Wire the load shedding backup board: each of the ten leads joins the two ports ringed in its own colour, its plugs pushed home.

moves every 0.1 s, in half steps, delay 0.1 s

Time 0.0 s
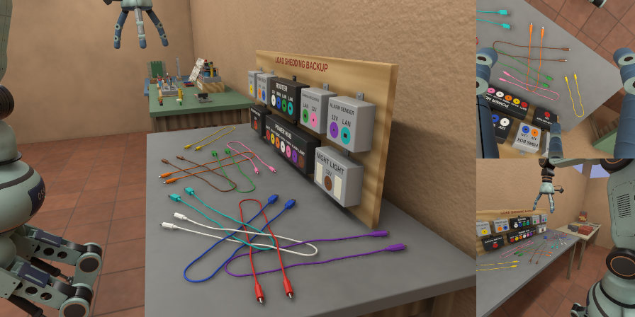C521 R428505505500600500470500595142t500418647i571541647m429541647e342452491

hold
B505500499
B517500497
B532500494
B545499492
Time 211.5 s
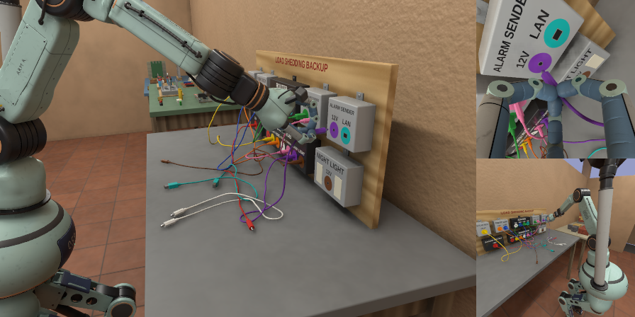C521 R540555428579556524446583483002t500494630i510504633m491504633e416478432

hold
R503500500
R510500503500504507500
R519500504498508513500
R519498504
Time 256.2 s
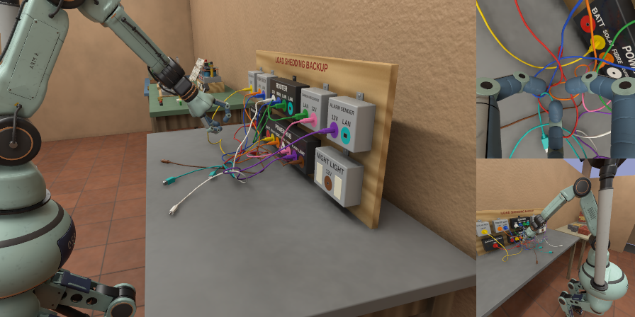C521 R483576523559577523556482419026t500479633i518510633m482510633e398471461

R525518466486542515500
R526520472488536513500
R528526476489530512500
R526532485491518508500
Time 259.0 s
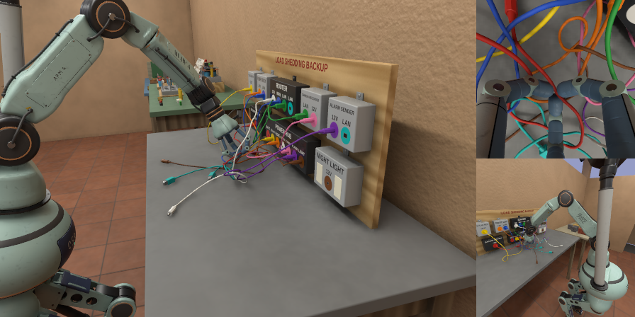C521 R498598510550586489524475406005t500489634i509505634m491505634e416487474

Rt500503498i496498497m504498497
Rt500505496i493496494m507496494
Rt500507495i491495493m509494493
hold
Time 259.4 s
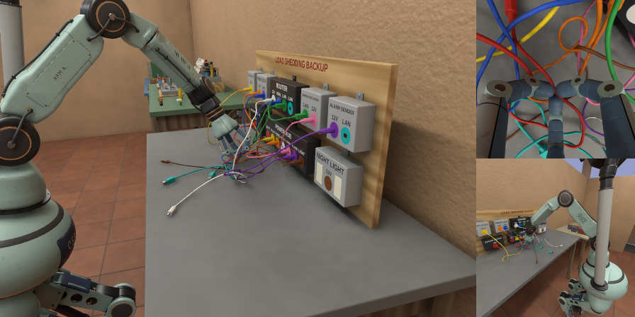C521 R498598510550586489524475406003t500490634i508504634m492505634e416487474

Rm509495494
hold
hold
hold
hold
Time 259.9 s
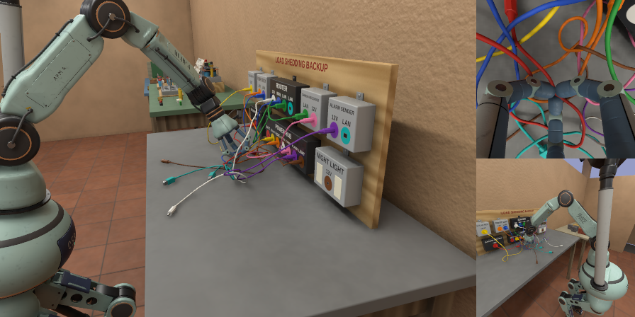C521 R498598510550586489524475406002t500491633i508504634m492504634e416487474

hold
hold
hold
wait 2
R493494490500504500500
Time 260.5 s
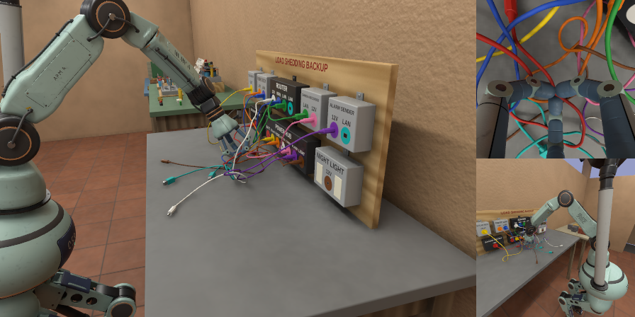C521 R498598510550586489524475406002t500491633i508504634m492504634e416487474

R484488478500506500500
R477482468500508500500
R470478460500512500500
R462476454499514502500
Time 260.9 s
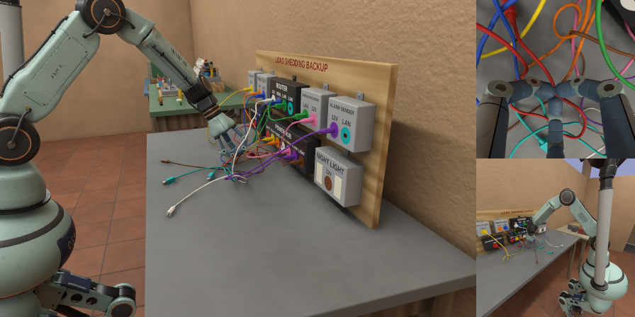C521 R495596506549586488520475405002t500491633i508504634m492504634e414484471

R456478452499514502500
R453480450500514500500
R449484447500514500500
R448488446499516502500
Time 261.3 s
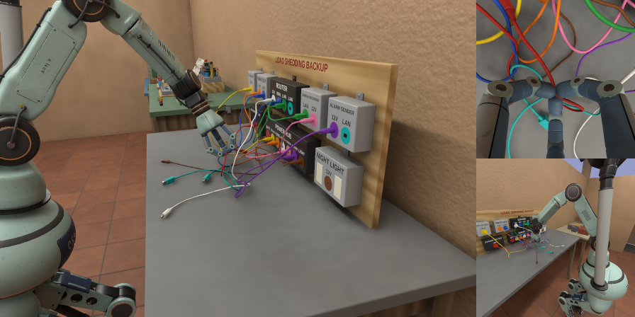C521 R485590494548586482509475404002t500491633i508504634m492504634e405475464

R449494447499518502500
R451502449500518500500
R452506444500518500500
R453512443499520502500
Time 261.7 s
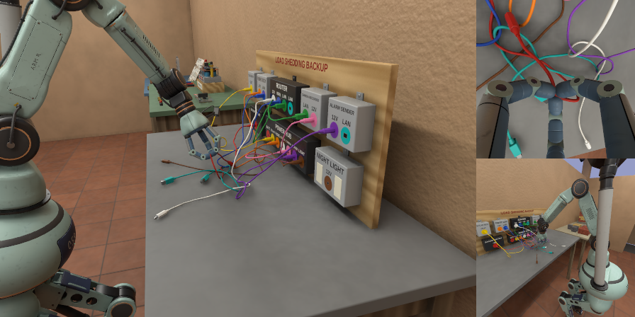C521 R474589482545586476497475403001t500491633i508504634m492504634e399470458

R456518445499520502500
R458524446499518502500
R458528446500518500500
R458532449500516500500
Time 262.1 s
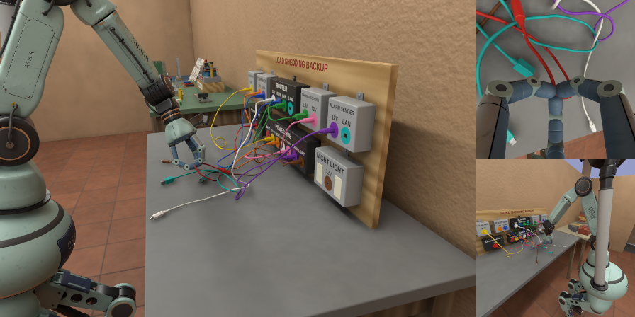C521 R465593472541586471485475404001t500491633i508504634m492504634e397469456

R460534450500516500500
R463532453499514502500
R467532458499514502500
R471528466500512500500
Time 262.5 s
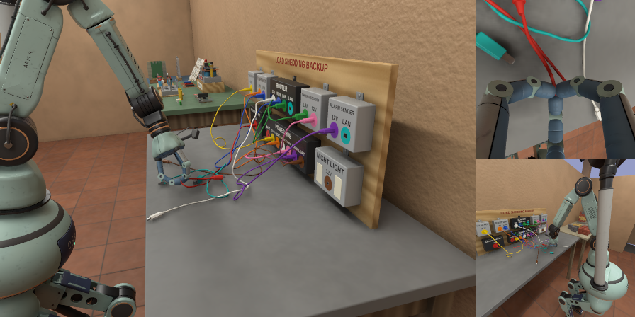C521 R455601459537586466473475407001t500491633i508504634m492504634e399470456

R475524469500510500500
R481518476500506500500
R486514482500506500500
R490508490
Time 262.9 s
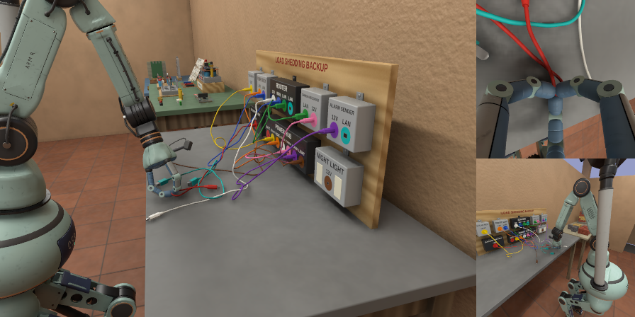C521 R450605454535586464467475409001t500491633i508504634m492504634e400470456

hold
hold
hold
hold
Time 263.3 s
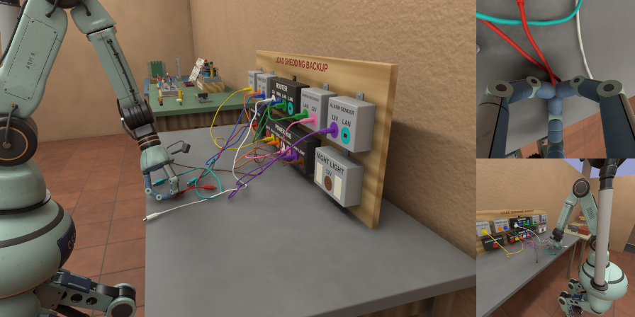C521 R449606452535586463465475410001t500491633i508504634m492504634e401471456

hold
hold
hold
hold
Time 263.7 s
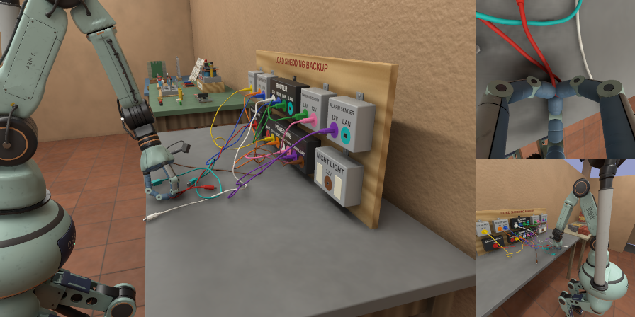C521 R449606452535586463465475410001t500491633i508504634m492504634e401471456

hold
hold
hold
hold
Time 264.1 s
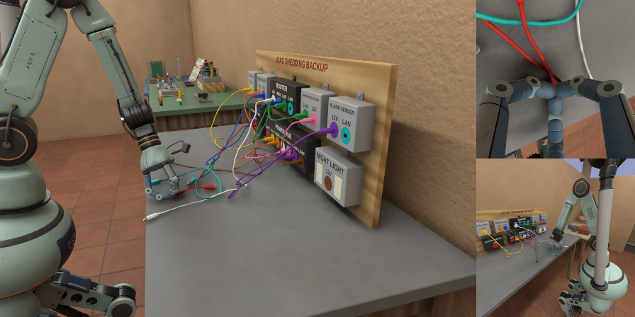C521 R449606452535586463465475410001t500491633i508504634m492504634e401471456

hold
Rt500504497i493497495m507497495
Rt500497498i500501497m500501497
Rt500490500i508506499m492505499
Rt500488500i510507499m489507499
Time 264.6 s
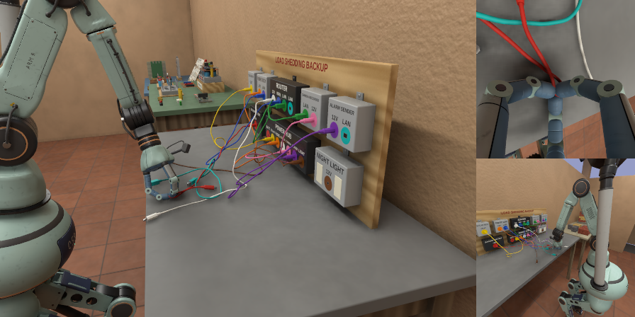C521 R449606452535586463465475410003t500490632i509504632m492504633e401471456

Rt500489501i510507501
Rt500495500i508506501
Rt500499500i505505501
R501498498
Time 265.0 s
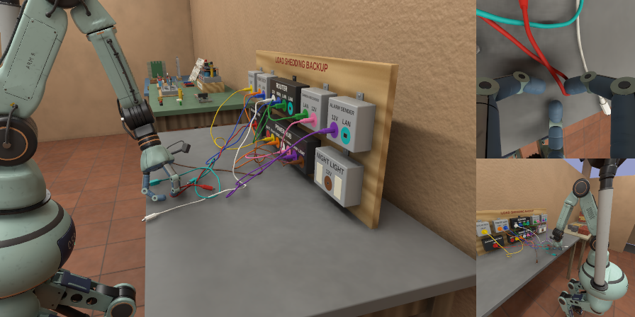C521 R449606452535586463465475410027t500478633i519510632m482511632e401471456

hold
R500498500
R500496500i499502500
R500492500
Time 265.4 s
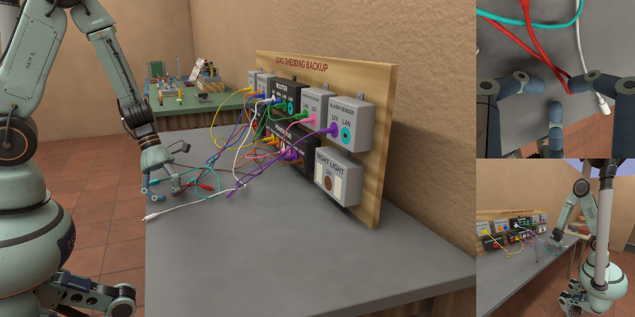C521 R449606452535586463465475410029t500478633i522512633m481511632e401471456

R498486499i498501500
R498478499i498501500
R497468500501500498500i498501501
R496462502504498495500i498501501
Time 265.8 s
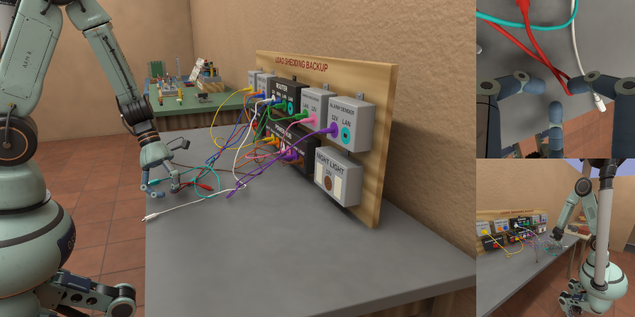C521 R449602452535586463466475409028t500478633i520512632m481511632e398469454

R500458507503498492500i499499500
R509454512502502494500i499498500
R511450508498504499500
R507448500496502502500
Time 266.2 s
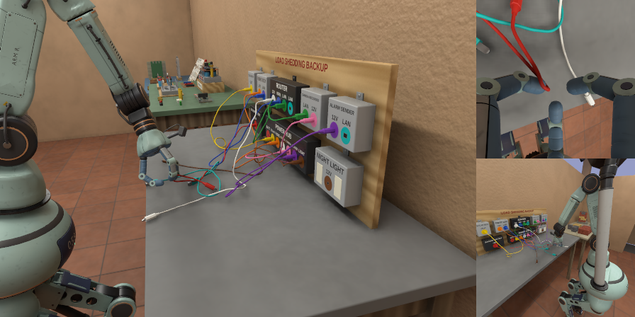C521 R450593454538586465465479409028t500478633i519512633m481511632e389465449

R499452494496500505500
R496452495498500506500
R495454494499500504500
R496460492500500503500
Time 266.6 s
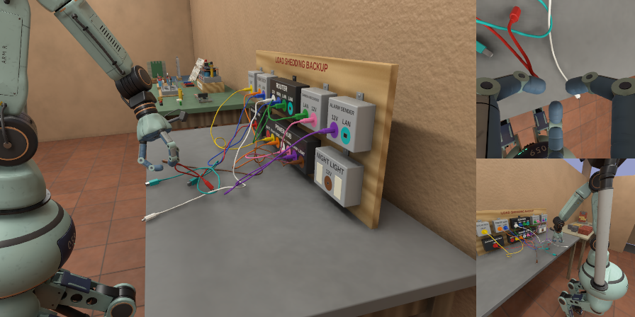C521 R450582453536586463465476410027t500478633i518511633m481511632e381462444

R496472495
R498488499499500502500
R500498500
hold
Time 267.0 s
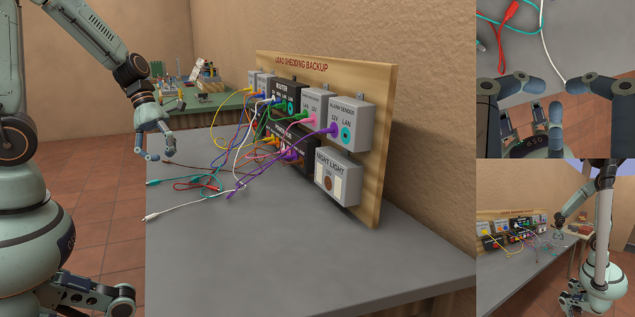C521 R449576452534586463465475410027t500478633i518511633m481511632e376461441

hold
B500498500
B500492500
B501484500
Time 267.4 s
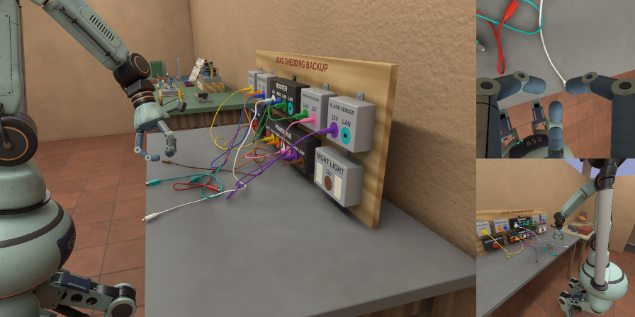C521 R449576452534586463465475410027t500478633i518511633m481511632e376461440

B502476500
B502472499
B502470499
B501472500
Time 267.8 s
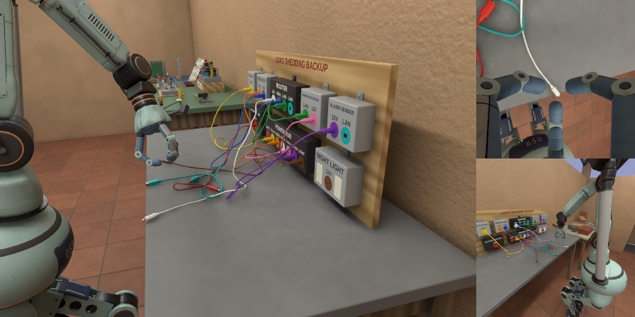C521 R453576440534586463465475410027t500478633i518511633m481511632e380461429

B501476500
B501483500
B501491500
hold
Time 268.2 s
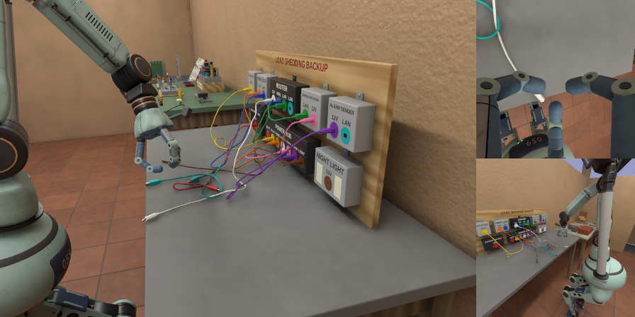C521 R456576432534586463465475410027t500478633i518511633m481511632e382461422

hold
hold
hold
hold
